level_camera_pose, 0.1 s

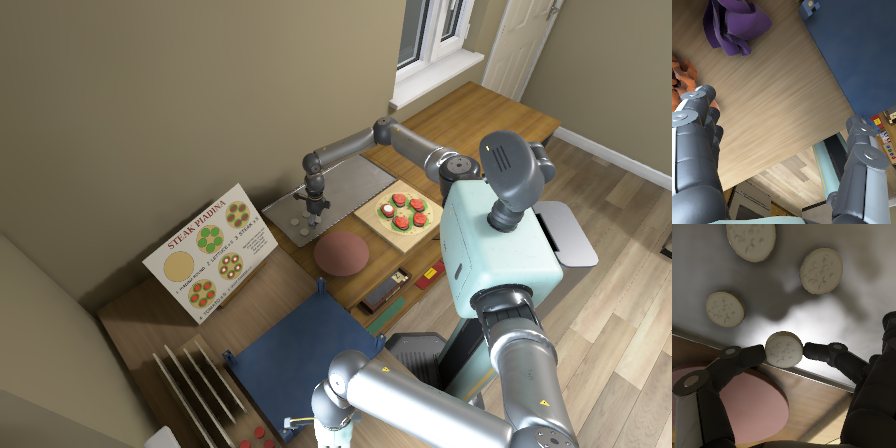R -71 1182 1007, 0 100 2, 30 -2 95, 33, tips 0 -26 129, 23 95 135, 0 25 130, -23 95 135. L 2 921 175, 0 100 0, -3 0 100, 126, tips 0 76 145, 23 -74 147, 0 -74 147, -23 -74 147. Base. Camera 1216, 1 77 64, 100 -1 0
R482795502500600502530498595033t500500500i500500500m500500500r500500500 L501730294500600500497500600126t500500500i500500500m500500500r500500500 B500500500

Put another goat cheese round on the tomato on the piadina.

R488788502501600503532497595031t500501500m500499500
